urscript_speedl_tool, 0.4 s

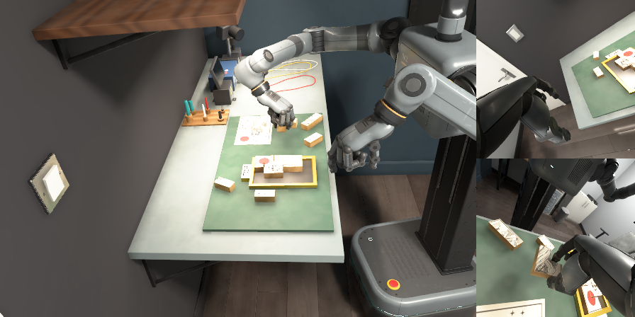R 63 745 1157, 1 100 1, 82 0 -57, 12, tips 15 26 123, 25 65 125, 6 44 66, -13 41 58. L 190 577 700, 1 100 0, 99 -1 12, 46, tips 17 -4 124, 27 -89 125, 6 -43 75, -13 -40 66. Camera 827, -7 60 80, 99 12 0

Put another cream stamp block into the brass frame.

speedl(in_tool([-0.217, 0.148, -0.001, 0.00, 0.00, -0.35]), a=5) # right
rq_move(255) # right
set_thumb([0.000, 0.000, 0.000]) # right
set_index([0.000, 0.000, 0.000]) # right
set_middle([0.000, 0.003, -0.004]) # right
set_ring([0.000, 0.000, 0.000]) # right
speedl(in_tool([0.000, 0.000, 0.000, 0.00, 0.00, 0.00]), a=5) # left
rq_move(133) # left
set_thumb([0.000, 0.000, 0.000]) # left
set_index([0.000, 0.000, 0.000]) # left
set_middle([0.000, 0.000, 0.000]) # left
set_ring([0.000, 0.000, 0.000]) # left
